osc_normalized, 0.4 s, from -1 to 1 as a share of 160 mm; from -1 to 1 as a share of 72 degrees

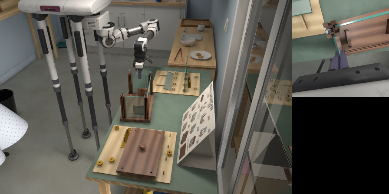R 520 -173 159, -1 0 -100, 9 -100 0, 3. Base. Camera 873 -1618 965, -18 82 -55, 98 20 -1

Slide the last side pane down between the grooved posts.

[0.000, 0.000, 0.000, 0.000, 0.000, 0.000, 0.66, 0.000, 0.000, 0.000]
